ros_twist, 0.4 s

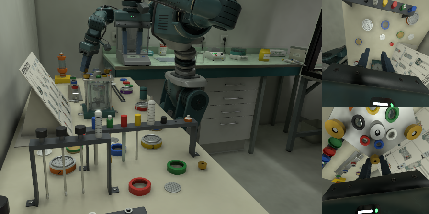R 491 47 202, 27 -12 -96, 47 88 2, 25. L 359 418 333, 0 1 -100, 100 -5 0, 34. Base. Camera 569 1323 449, -32 -89 -32, -95 32 5

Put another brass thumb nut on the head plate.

right_twist: {linear: {x: 0.000, y: 0.002, z: -0.002}, angular: {x: -0.01, y: 0.00, z: 0.00}}
right_gripper: {position: 0.036}
left_twist: {linear: {x: 0.000, y: 0.000, z: 0.000}, angular: {x: 0.00, y: 0.00, z: 0.00}}
left_gripper: {position: 0.034}
cmd_vel: {linear: {x: 0.000, y: 0.000}, angular: {z: 0.000}}
